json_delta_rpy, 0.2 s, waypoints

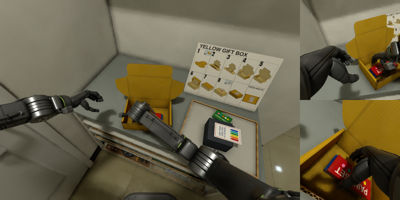R 525 52 806, 2 0 -100, 100 -7 2, 72, tips 13 -4 105, 18 81 105, 4 82 105, -10 82 102, -23 81 89. L 473 221 960, 9 -54 -84, -97 13 -19, 35, tips 13 -15 105, 18 -63 105, 3 -63 105, -10 -64 102, -23 -66 92. Base. Camera 130 3 1420, 63 0 -78, 0 -100 0

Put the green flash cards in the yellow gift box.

{"right": {"position": {"x": -3.1, "y": -14.3, "z": 58.3}, "rotation": {"roll": -0.5, "pitch": -7.4, "yaw": 0.0}, "grip": 0.89, "thumb": {"thumb_x": 0.2, "thumb_y": 0.4, "thumb_z": 0.0}, "index": {"index_x": 0.0, "index_y": 0.2, "index_z": 0.0}, "middle": {"middle_x": 0.0, "middle_y": 0.2, "middle_z": 0.0}, "ring": {"ring_x": 0.0, "ring_y": 0.2, "ring_z": 0.0}, "little": {"little_x": -0.3, "little_y": 1.7, "little_z": -0.2}}, "left": {"position": {"x": -0.2, "y": -0.1, "z": 0.0}, "rotation": {"roll": 0.1, "pitch": 0.0, "yaw": 0.0}, "thumb": {"thumb_x": -0.1, "thumb_y": 0.1, "thumb_z": 0.0}, "index": {"index_x": 0.0, "index_y": 0.4, "index_z": 0.0}, "middle": {"middle_x": 0.0, "middle_y": -0.3, "middle_z": 0.0}, "ring": {"ring_x": 0.0, "ring_y": 0.2, "ring_z": 0.0}, "little": {"little_x": -0.3, "little_y": -0.6, "little_z": -0.1}}}
